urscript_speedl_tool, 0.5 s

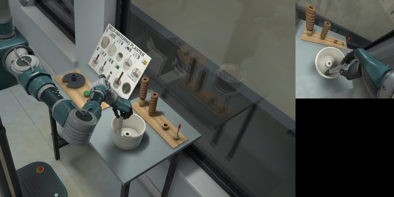R 8 1105 1057, -1 100 1, 98 1 19, 14, tips 15 32 124, 24 61 125, 6 62 125, -10 41 62, -21 40 57. Base. Camera 1313, 8 68 73, 99 -12 0

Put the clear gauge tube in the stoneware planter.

speedl(in_tool([0.001, -0.001, 0.087, 0.00, 0.00, 0.00]), a=5)
rq_move(255)
set_thumb([0.000, 0.000, 0.000])
set_index([0.000, 0.000, 0.000])
set_middle([0.000, 0.000, 0.000])
set_ring([0.000, 0.000, 0.000])
set_little([0.000, 0.000, 0.000])
set_base([0.000, 0.000, 0.000])
